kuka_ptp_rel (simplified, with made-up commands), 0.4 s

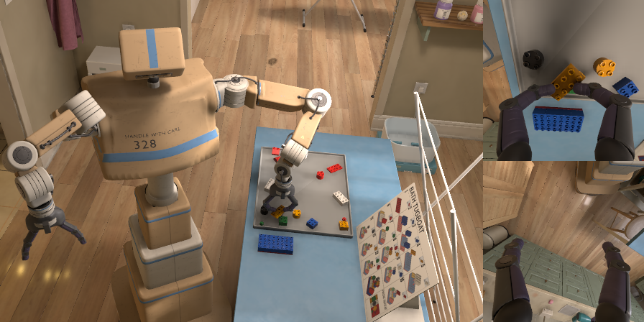R joints 133 -11 116 86 78 42 111, 406 -393 367, 0 0 -100, 0 100 0, 126, tips 0 -74 146, 0 74 147. L joints 82 68 -115 121 -63 -19 28, 250 390 52, 0 0 -100, 37 93 0, 25, tips 0 22 130, 0 -20 131. Torso joints 607. Base. Camera 1354 -311 1431, -68 33 -66, 40 92 5

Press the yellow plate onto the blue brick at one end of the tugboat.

R: PTP_REL {A1 -0.08, A2 -0.28, A3 -0.23, A4 0.55, A5 -0.08, A6 -0.31, A7 -0.40}
L: PTP_REL {A1 1.50, A2 -13.25, A3 3.10, A4 -16.68, A5 -1.55, A6 8.29, A7 22.03}
L: GRIP(10.4)
SET_torso({t1 1.4})
